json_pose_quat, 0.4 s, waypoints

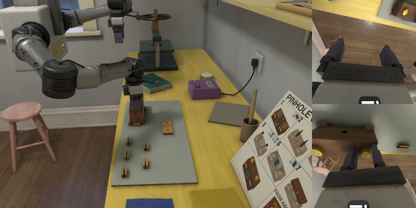R 463 -306 98, 0 0 -100, 21 -98 0, 40. L 395 -9 322, 0 0 -100, 0 -100 0, 94. Base. Camera 507 -1302 607, 4 89 -46, 100 -6 -3
{"right": {"position": [0.463, -0.306, 0.098], "rotation": [0.001, -0.995, -0.104, 0.000], "gripper": 0.040}, "left": {"position": [0.395, -0.009, 0.322], "rotation": [0.000, -1.000, 0.000, 0.000], "gripper": 0.094}, "base": [0.000, 0.000, 0.000]}

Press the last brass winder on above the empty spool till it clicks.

{"right": {"position": [0.463, -0.308, 0.103]}}
